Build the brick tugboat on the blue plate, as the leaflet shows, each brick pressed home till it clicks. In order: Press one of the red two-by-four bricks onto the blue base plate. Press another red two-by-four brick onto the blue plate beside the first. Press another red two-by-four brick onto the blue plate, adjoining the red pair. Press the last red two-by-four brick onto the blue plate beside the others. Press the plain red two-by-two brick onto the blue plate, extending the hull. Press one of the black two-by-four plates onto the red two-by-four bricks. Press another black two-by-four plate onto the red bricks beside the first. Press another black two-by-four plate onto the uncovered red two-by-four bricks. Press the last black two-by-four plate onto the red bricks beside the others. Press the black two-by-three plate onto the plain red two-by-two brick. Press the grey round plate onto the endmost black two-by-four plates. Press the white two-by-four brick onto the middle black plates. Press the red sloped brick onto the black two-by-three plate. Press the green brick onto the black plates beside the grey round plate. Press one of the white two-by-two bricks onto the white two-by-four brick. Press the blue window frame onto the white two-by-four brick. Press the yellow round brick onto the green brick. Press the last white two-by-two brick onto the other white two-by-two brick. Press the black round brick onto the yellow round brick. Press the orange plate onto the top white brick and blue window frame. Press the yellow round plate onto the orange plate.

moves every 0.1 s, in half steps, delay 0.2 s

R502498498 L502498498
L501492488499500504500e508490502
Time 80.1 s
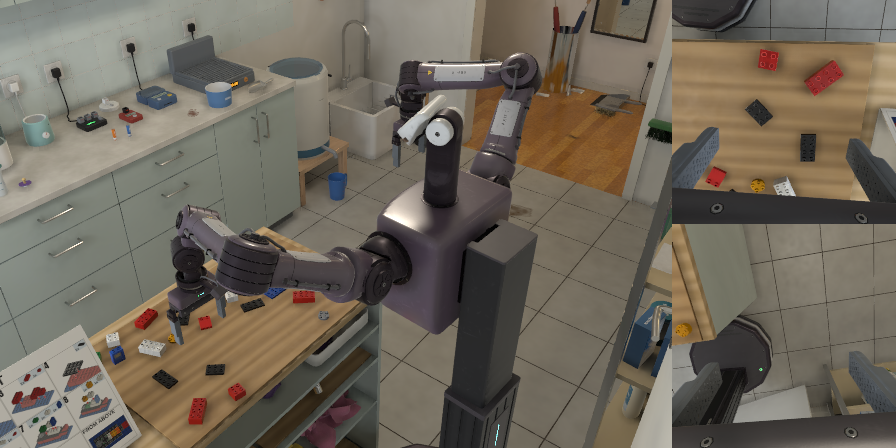C535 R551737679500600500568500574110e614656637 L420763526500600500432500426110e463672469

L497482469496502509500e524474495
L496468448493504515500e538470484
R504500499 L494456429489504520500e551474473
L491448414486504524500e561478467
L486442407486504526500e569478467
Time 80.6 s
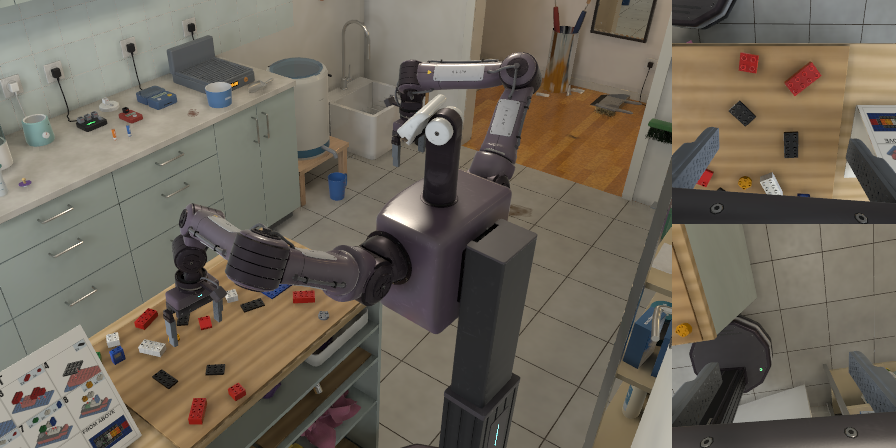C535 R551736679500600500568500574110e614656637 L419760520494600497431493428110e469668466

L485440404486506526500e577478468
L487440403486506527500e579486469
L487440405484504527500e575496468
L487440405484504527500
L486442407486506526500
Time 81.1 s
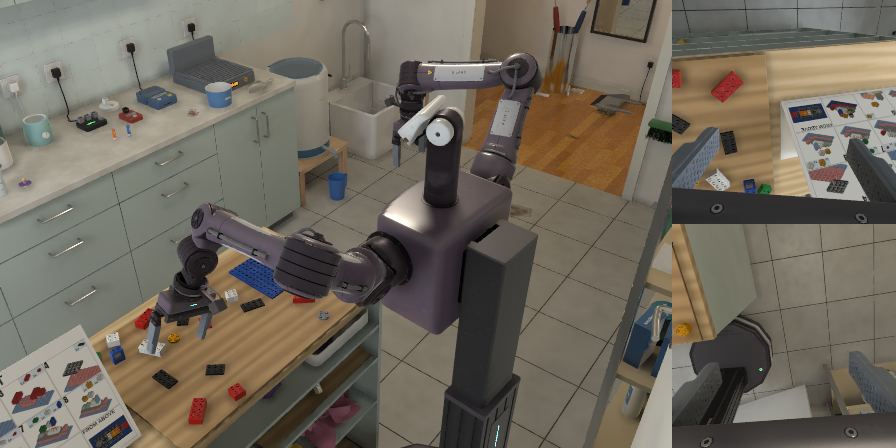C535 R551737679500600500568500574110e614656637 L415742492467593484433465434110e490663456

L488444411486506526500e566520470
L491450422487504522500e547540464
L494460437490502518500e537534474
L494470455493502513500e528520486
L496480472496502509500e515516489
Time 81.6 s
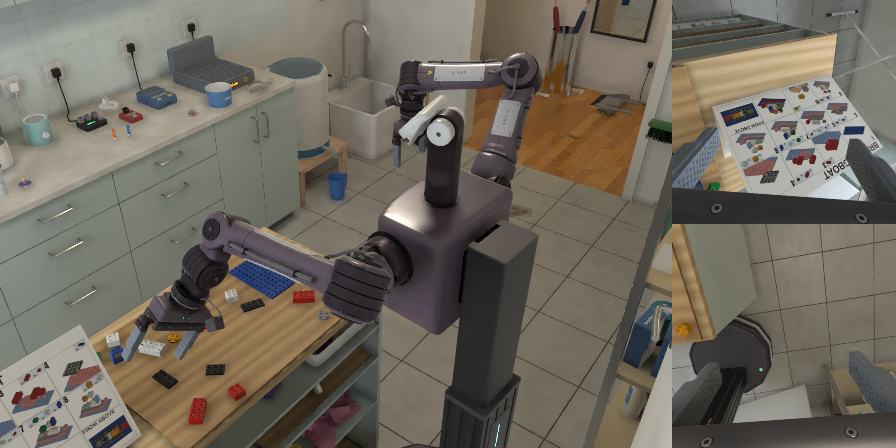C535 R551737679500600500568500574110e614656637 L412729470447582476440444442110e510668447

L499488485497500505500e506512491
hold
L502498498
hold
hold
hold
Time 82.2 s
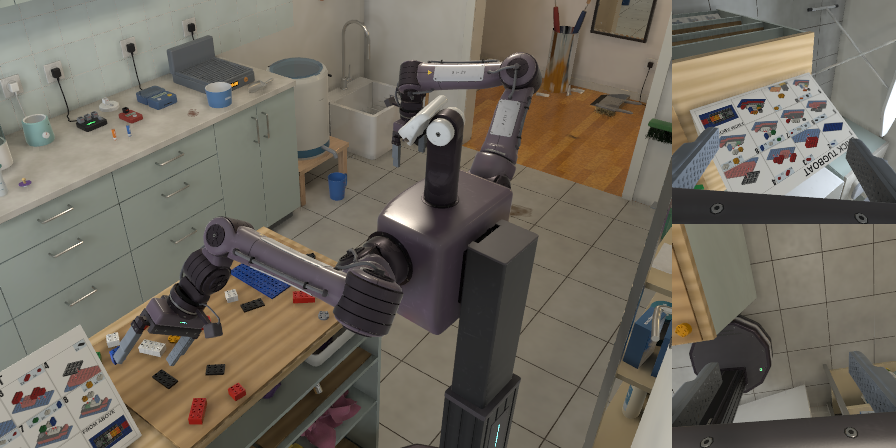C535 R551737679500600500568500574110e614656637 L410724463441576473444438445110e514672444

hold
L504498499
hold
L504496499
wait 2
L502500498 B500500499
B500502493
B499504483
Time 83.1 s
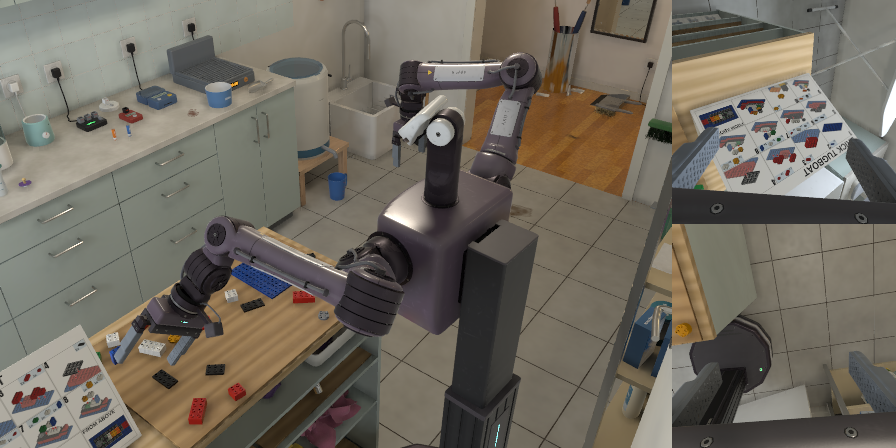C535 R551737679500600500568500574110e614656637 L411724463441576473444438445110e515672444

B498507471
B497510460
B497512450
B497514442
B497516435
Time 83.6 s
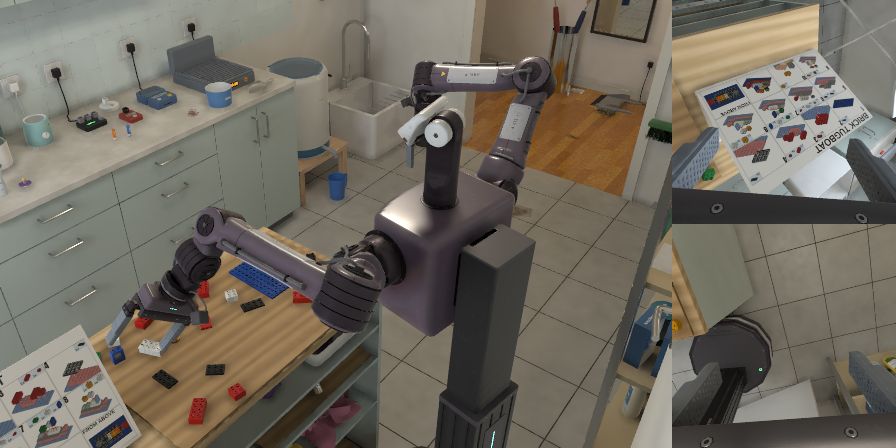C535 R564737677500600500575500566110e621656630 L402724476439576479439438451110e506672446

B497517429
B496518426
B496518424
B496518424
B497518426
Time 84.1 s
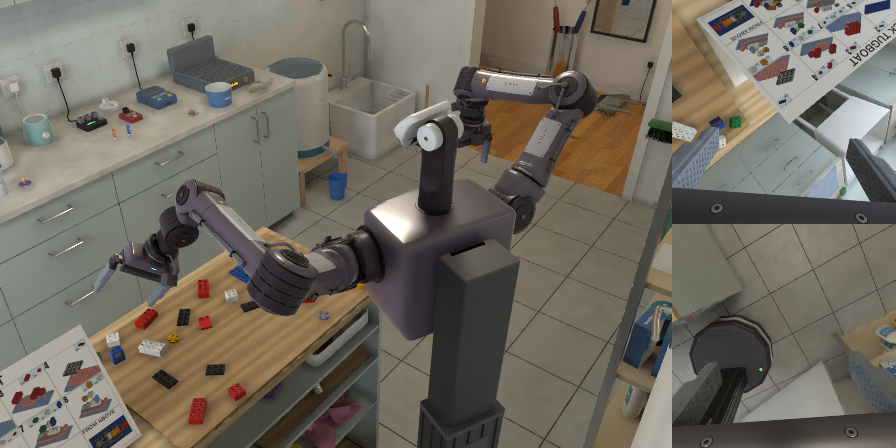C535 R595737664500600500590500544110e637656605 L386724514436576496428438469110e479672457

B497517430
B497516435
B497514441
B497512449
B497510459
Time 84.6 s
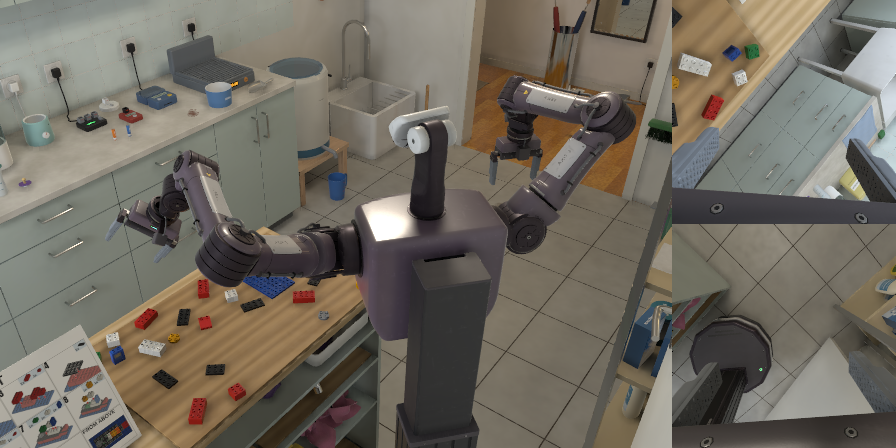C535 R621737646500600500598500521110e647656575 L381724552437576512423438488110e454672476

B498508469
B499505480
hold
hold
hold
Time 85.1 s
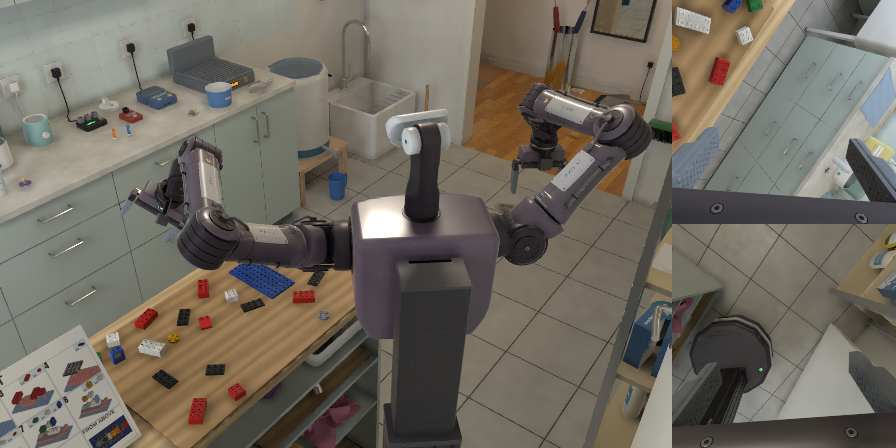C535 R633736631500600500600500506110e649656558 L382724574439576521422438500110e443672488

hold
hold
hold
hold
hold
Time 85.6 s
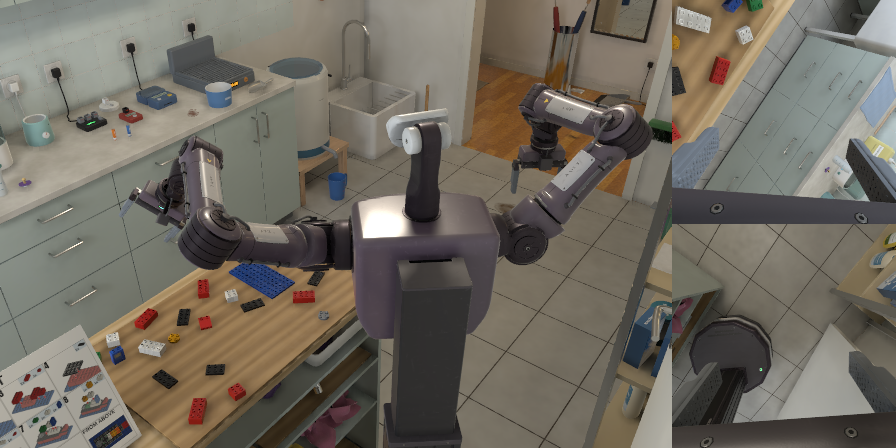C535 R633737632500600500600500506110e649656558 L382724574439576521422438499110e443672488

L505510513495510497468
L512524529489522493500
L516540547484532490500
L520552558478542487500
L522562567477548484500
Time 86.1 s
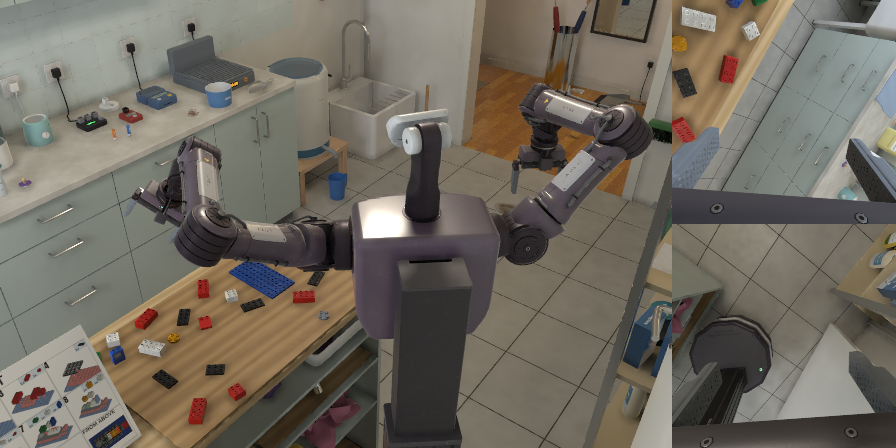C535 R633737632500600500600500506110e649656558 L383728578444580523420441512110e441672490

L525568571475552482500
L525572571473552482500
L525576569475552484500
L524580565477550484500
L523580561477548484500
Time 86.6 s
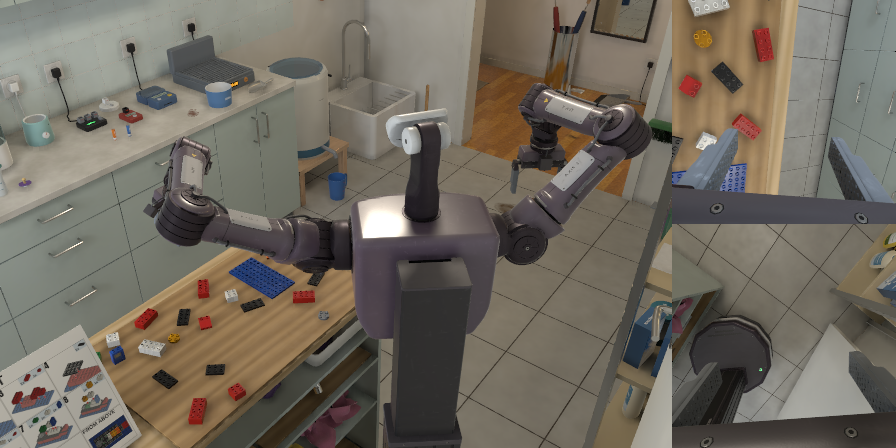C535 R633737632500600500600500506110e649656558 L389744596467592523428460556078e428673508

L519572550480540487500
L516562537486530491500
L514556530487526493500
L514560528489526493500
L512568527490524491500e505502575
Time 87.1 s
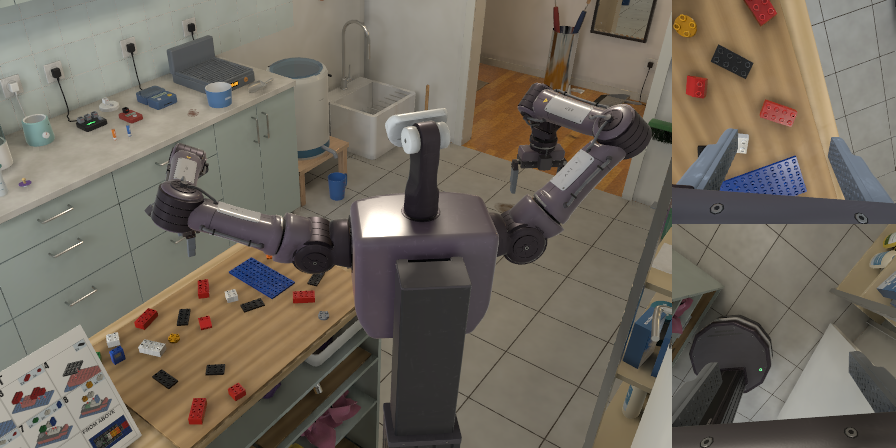C535 R633737632500600500600500506110e649656558 L394767613489599512456484588078e418683531

L510572527490522491500e519482586
L513580525489522493500e521492589
L512590521491520496500e516518584
L508586512495512497500
L505570505497506497500
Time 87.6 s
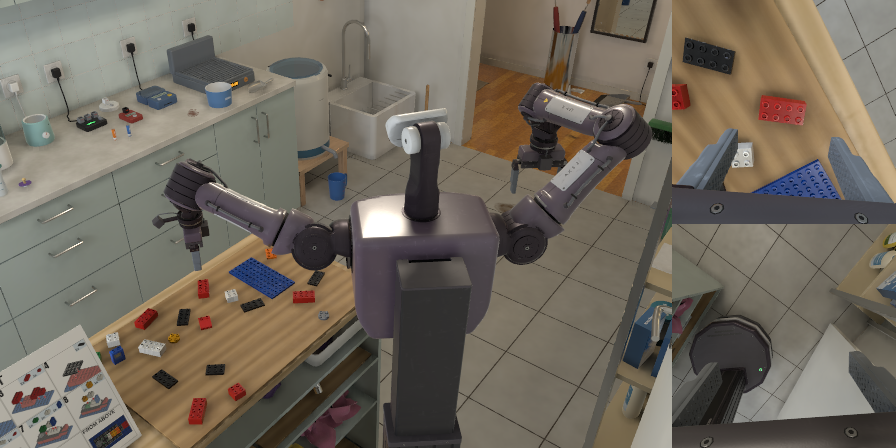C535 R633737632500600500600500506110e649656558 L397788621498600502476497597078e420683553

L502546500
L502528498502502500500
L502512498
hold
hold
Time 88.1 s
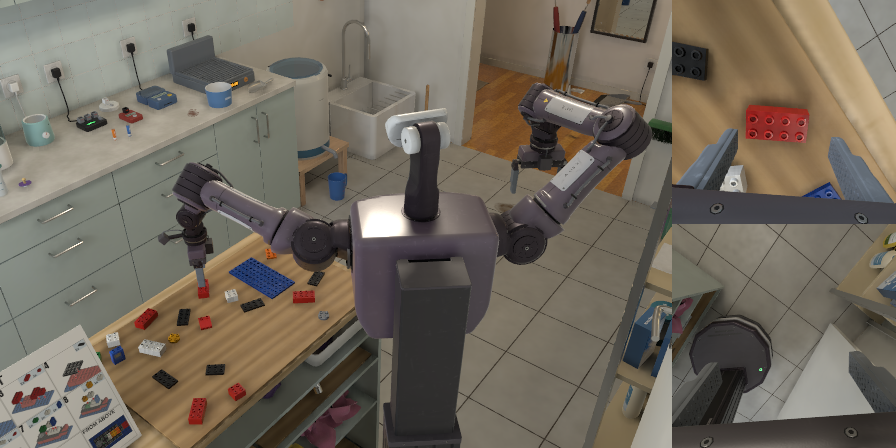C535 R633737632500600500600500506110e649656557 L398803623500600500481500598078e421690563

hold
L501498496
L501504494
L503520488
L503532486
L502538492498500500500
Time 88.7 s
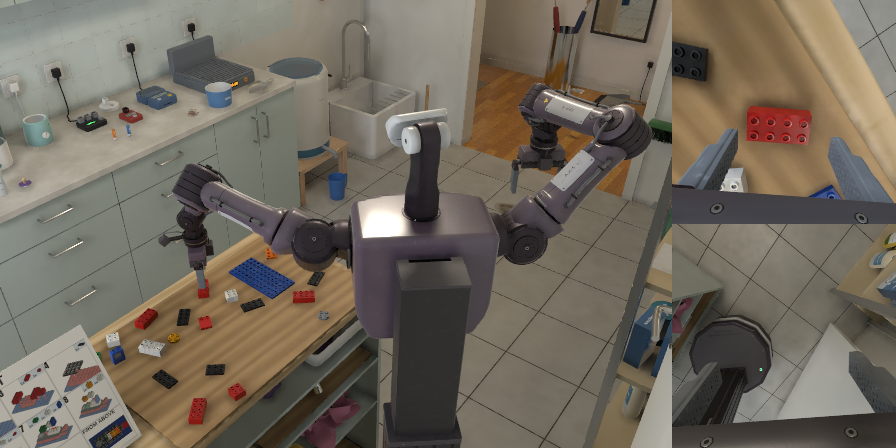C535 R633737632500600500600500506110e649656557 L398804623500600500481500598078e421690563

L501534496
L502522498
L500510498502500500460
L500504498502500500460
L503502497500500500460
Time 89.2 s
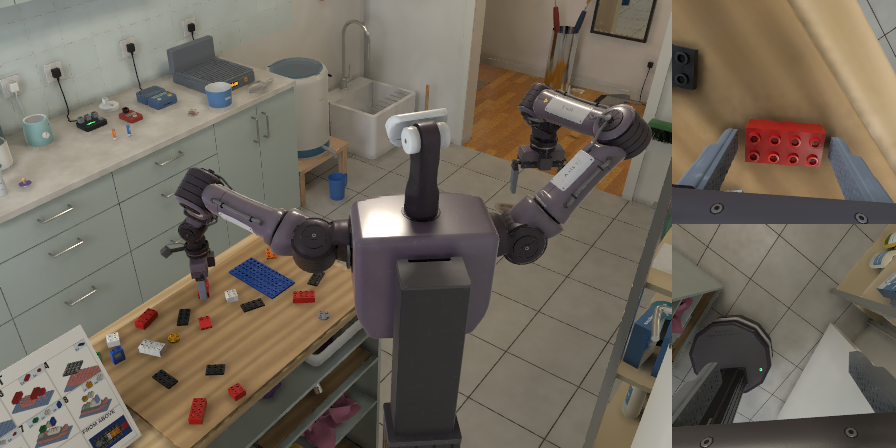C535 R633737632500600500600500506110e649656557 L398813622500600499481501598078e421695566

L502498498
hold
L500496498500500500460
L500498498500500500490
L503498497500500500490
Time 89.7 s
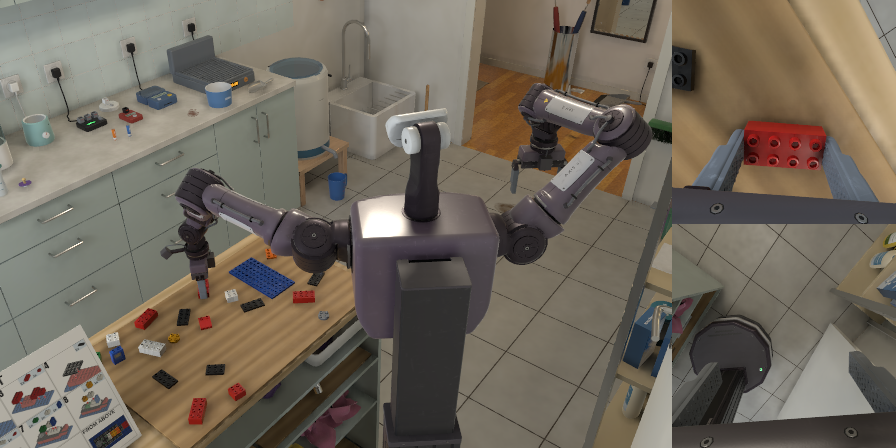C535 R633737632500600500600500506110e649656557 L398814621500600499481501598063e421695566

L503498497502500500490
hold
hold
hold
L517482506500490500500
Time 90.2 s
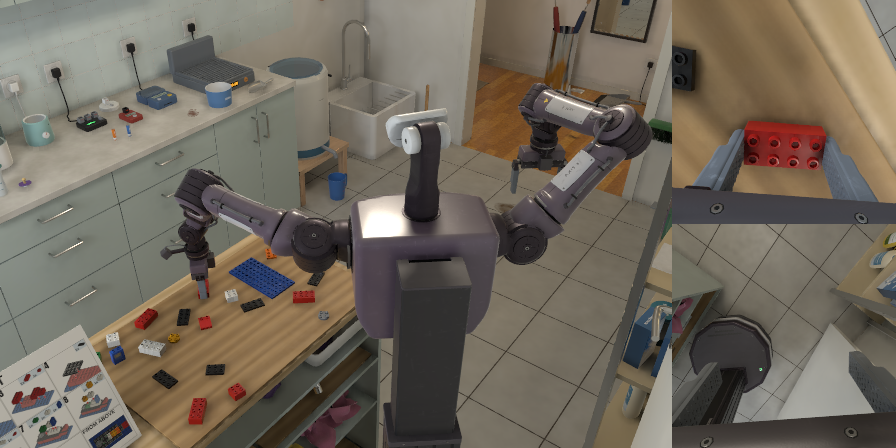C535 R633737632500600500600500506110e649656557 L398814621500600500481500598062e421695566

L536468514500480500500
L562468524500468502500
L585476532498456502500
L596484538500450500500
L594494538500450500500e522496538
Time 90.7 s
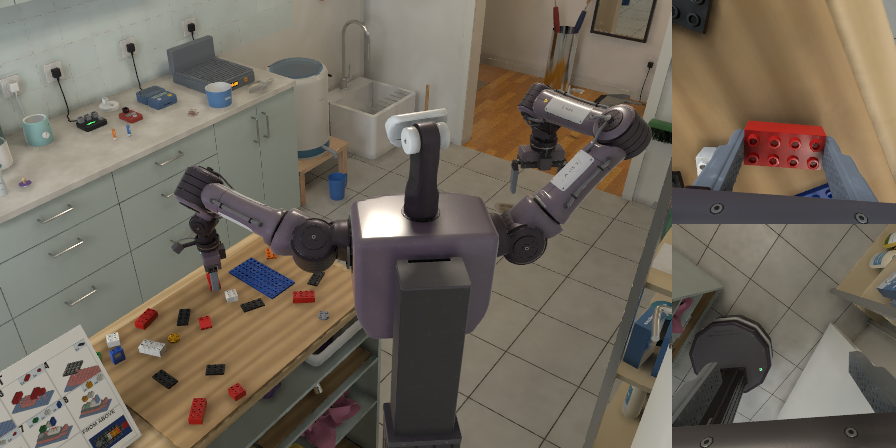C535 R633737632500600500600500506110e649656558 L405809625500600500467500594062e422693566

L583498531500456500500e527492543
L568500526500464498500e524498538
L549500517500472498500e520496529
L531498509500482500500e519494525
L517498506500490500500e514494518
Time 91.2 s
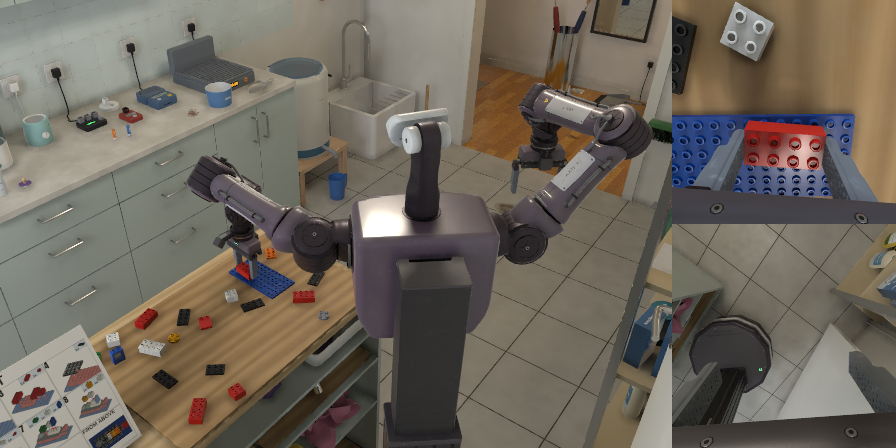C535 R633737632500600500600500506110e649656557 L429808635500600500430500572062e427692574

L510498502500494500500e508498510
Le505500505
hold
L500498498
hold
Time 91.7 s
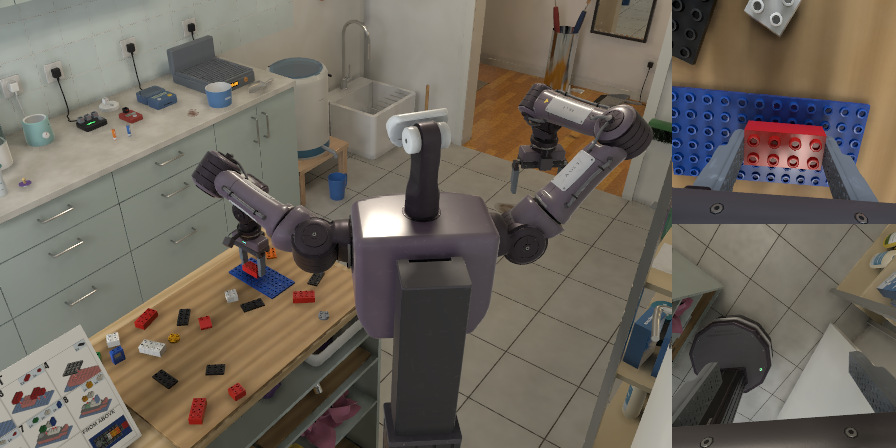C535 R633737632500600500600500506110e649656557 L434808637500600499423500564062e429690577

L500500498
L499506496
L497512495
L497514497502502500500
L498512498
L499508496500500500500
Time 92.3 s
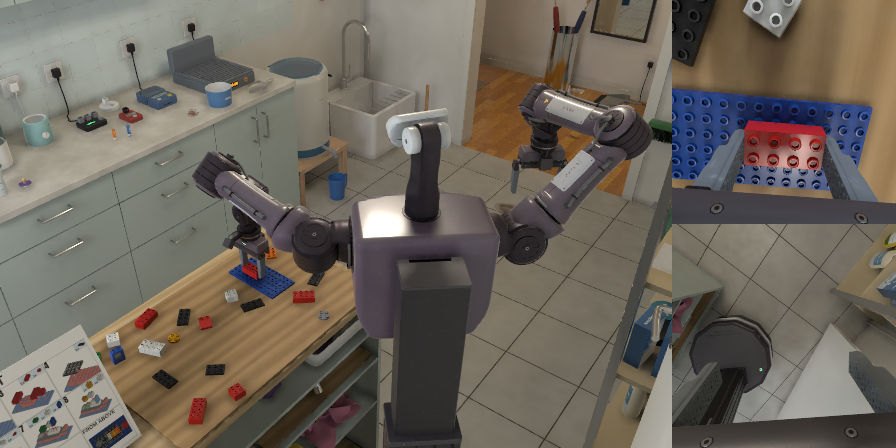C535 R633737632500600500600500506110e649656557 L434809636500600499424500564062e430691578

L501502494
hold
L501500494
L503498497
L504498499
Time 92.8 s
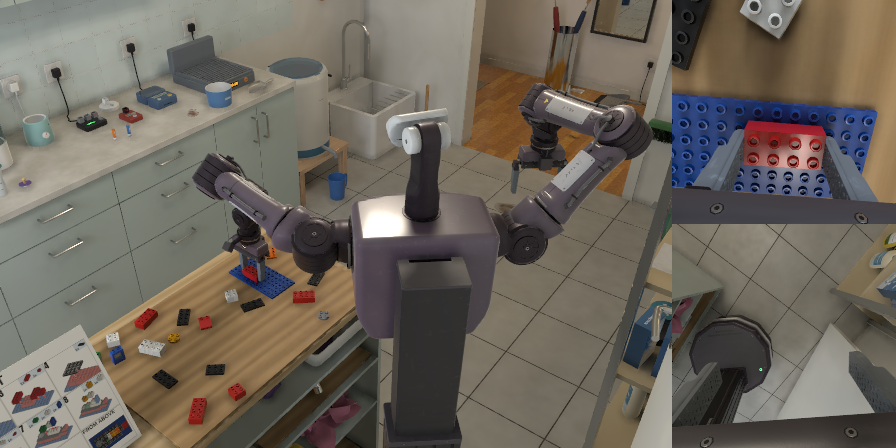C535 R633737632500600500600500506110e649656557 L434811636500600500424500565062e429692578

hold
L502498500
L500498502
hold
L498500500
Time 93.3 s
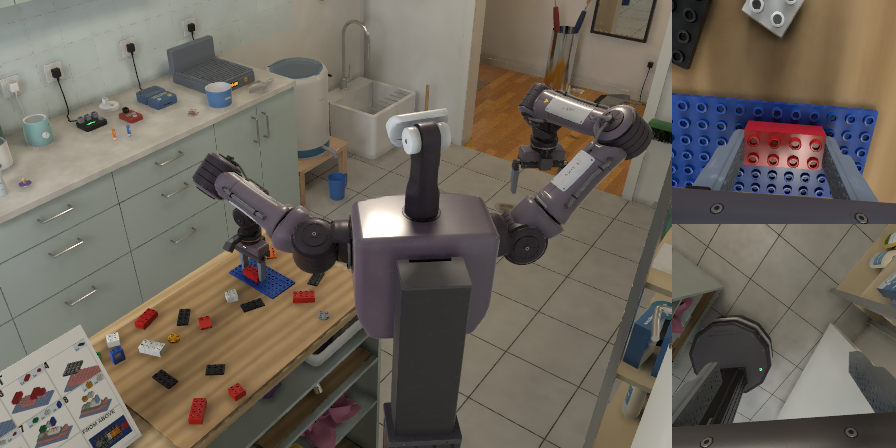C535 R633737632500600500600500506110e649656557 L434811636500600500424500565062e429692578

L497500497
hold
L499500496
L501506496
L501512496
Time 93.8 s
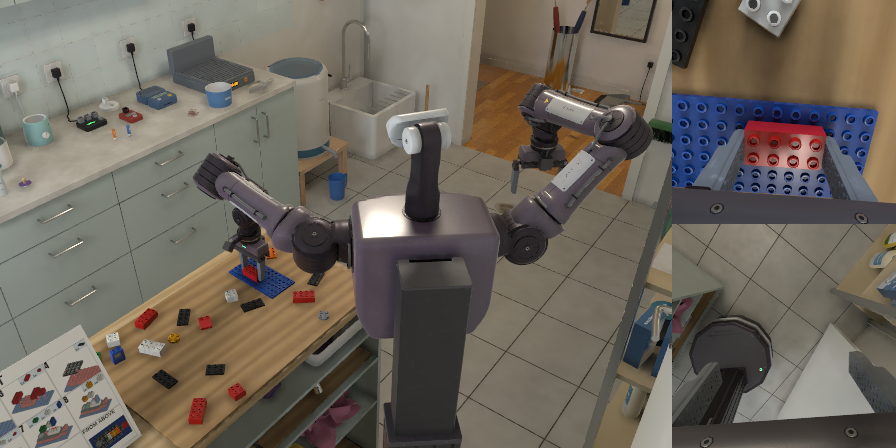C535 R633737632500600500600500506110e649656557 L434811636500600500424500565062e430692578

L501518496
L501524496
L501524496
hold
hold
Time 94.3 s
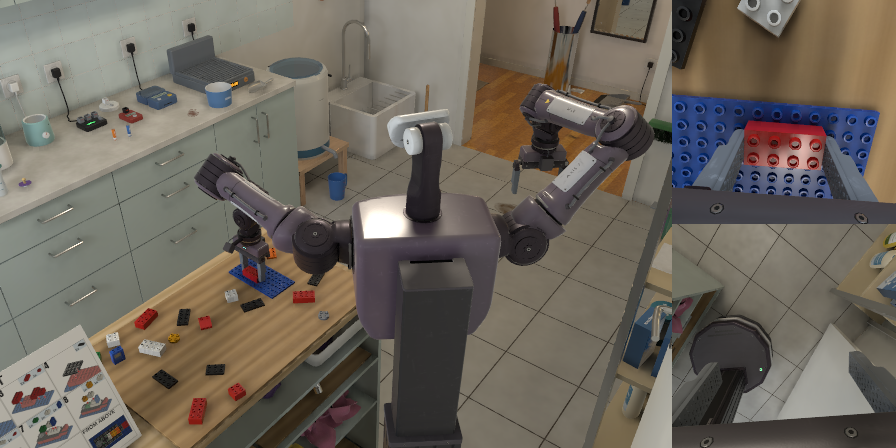C535 R634737631500600500600500506110e649656558 L434812636499600500424499565062e430693579

hold
L501506496500500500510
L501496496500500500508
L500492498
hold
L501494494
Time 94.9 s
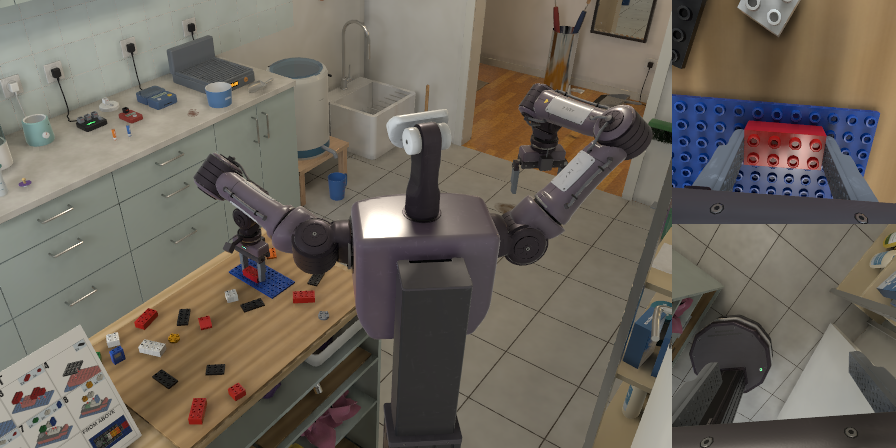C535 R633737632500600500600500506110e649656558 L434812636500600500424500565062e430693579

hold
hold
L500496500
L500478500
L500460498
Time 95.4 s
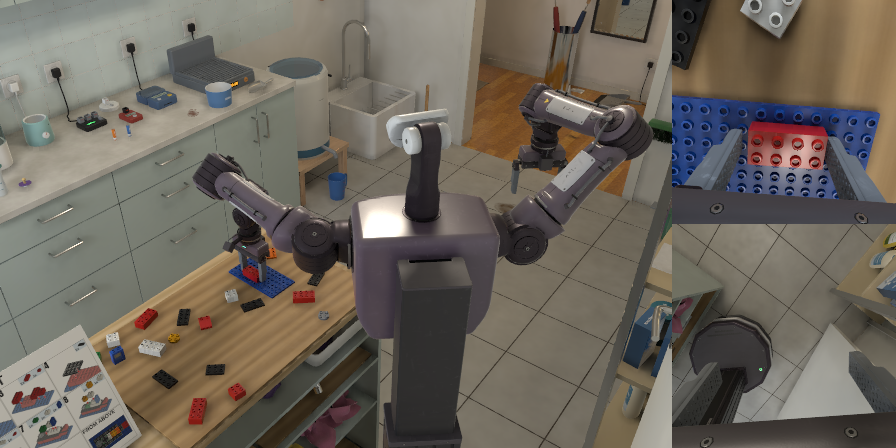C535 R633737632500600500600500506110e649656557 L434811636500600500424500565070e429692578

L501470496
hold
hold
L500500498500500500460
L500498498500500500460
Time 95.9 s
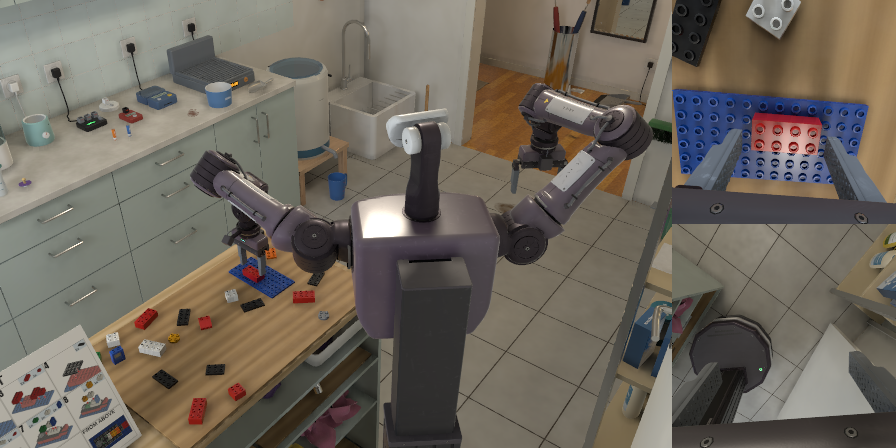C535 R633737632500600500600500506110e649656557 L434806636500600500424500565070e429689576

L500498498500500500460
hold
L501498496500500500460
L500498498500500500470
hold
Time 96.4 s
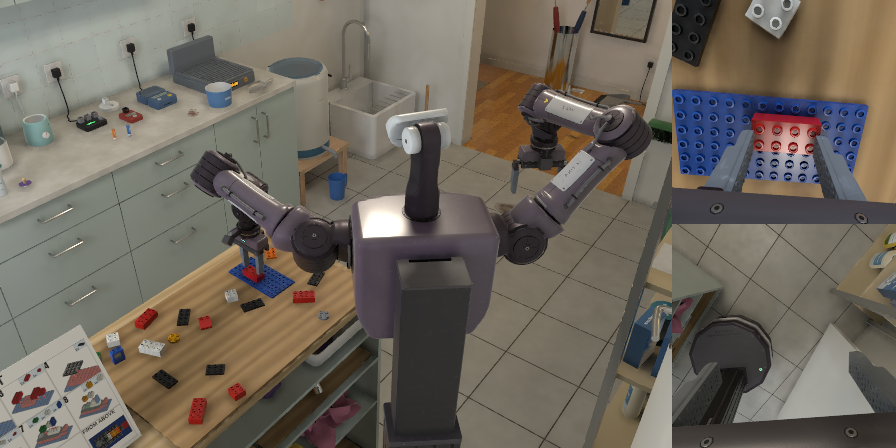C535 R633737632500600500600500506110e649656557 L434806636500600500424500565044e429689576

hold
hold
hold
L501500496
L501510496
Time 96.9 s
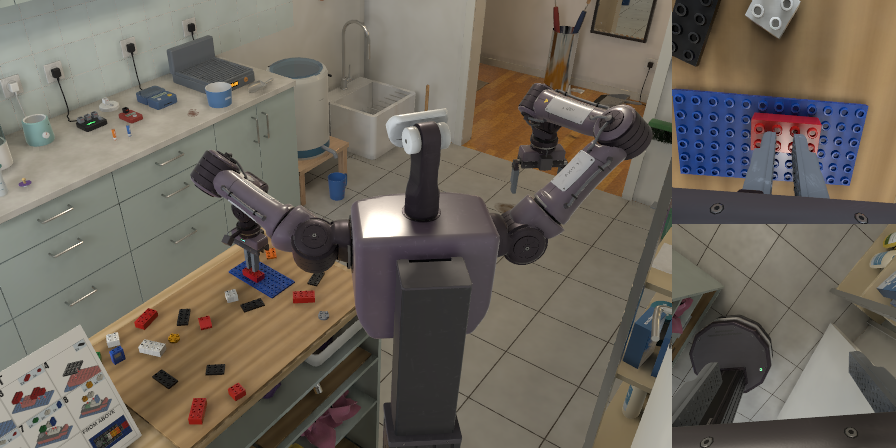C535 R633737632500600500600500506110e649656557 L434806636500600500424500565014e429689576

L500522498
L500524500
L500526498
L500528498
hold
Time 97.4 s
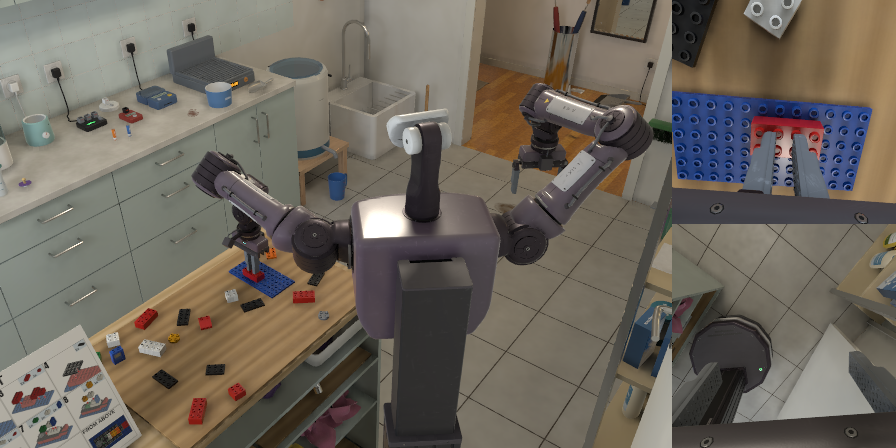C535 R633736632500600500600500506110e649656558 L434808636500600500424500565014e429690577

hold
hold
L501510496
L501496496500502498500
L508486494500512498500
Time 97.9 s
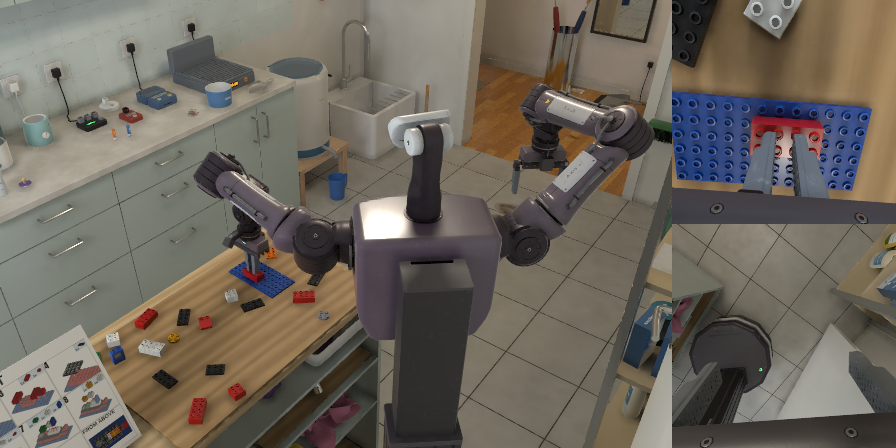C535 R634737631500600500600500506110e649656558 L434808636499600500424499565014e430691578

L516480485500524498540
L523482479502538500540
L530490476502548500540
L534496477500556500540
L534498479500560500540
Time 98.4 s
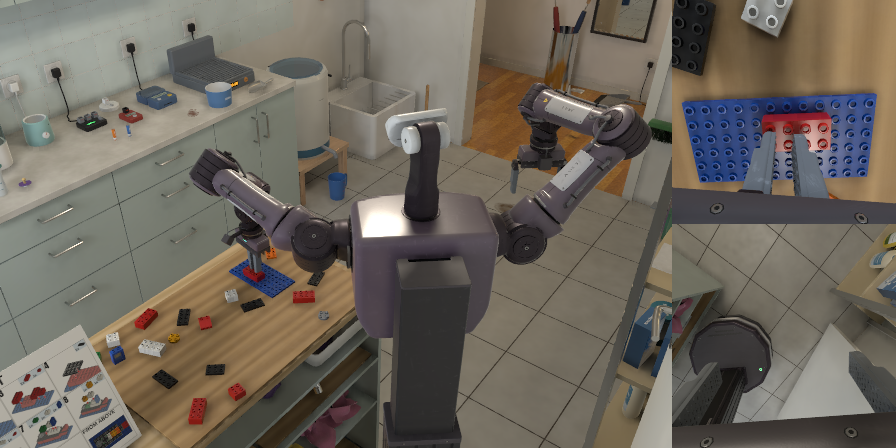C535 R633737632500600500600500506110e649656557 L436805635500600500433500574014e429687575

L534498479500562500537
L534496475500562500500
L536496476500562500500
L537496474500560500500
L536496476500560500500e509490506
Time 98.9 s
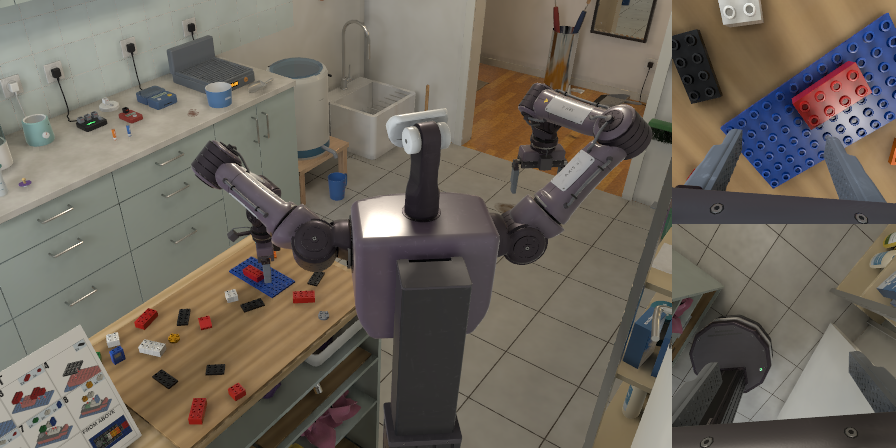C535 R633737632500600500600500506110e649656557 L445805629500600500483500599070e431682575

L534496475500562500500e503496503
L534498475500562500500e505496503
L536496477500562500500e500502502
L536496477500562500500e503500505
L534498475500560500500e508494508
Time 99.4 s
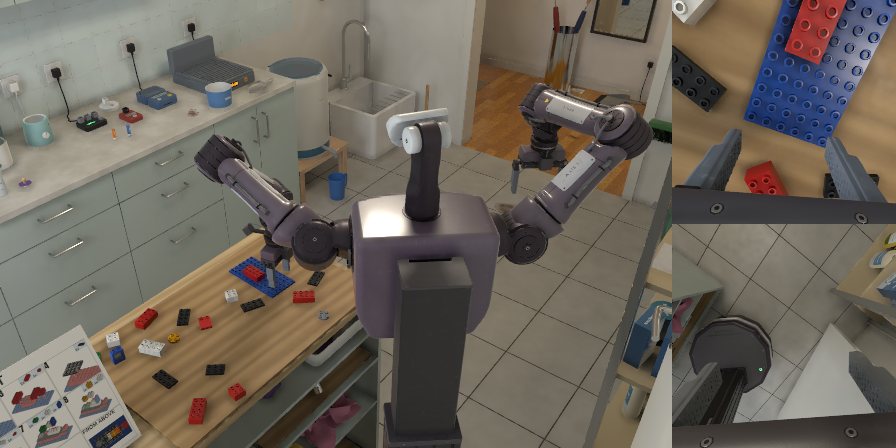C535 R633737632500600500600500506110e649656557 L456804622500600500547500588072e433679575

L534496475500560500500e503502505
L536496476500562500500e503502505
L532498475500560500500e508498508
L532496479500554500500e501508506
L526496483500546500500e499510506
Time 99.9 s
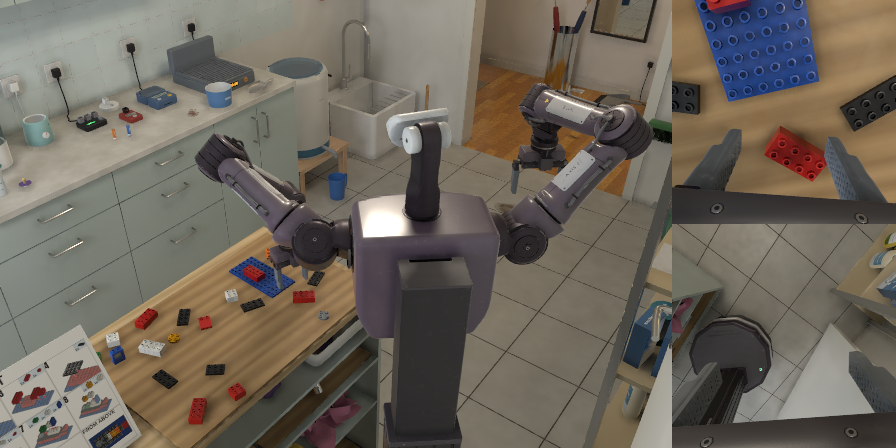C535 R633737632500600500600500506110e649656557 L466803616500600500588500547072e433678575

L520498484500536500500e506498508
L513498489500524500500
L508498492500516500500
hold
hold
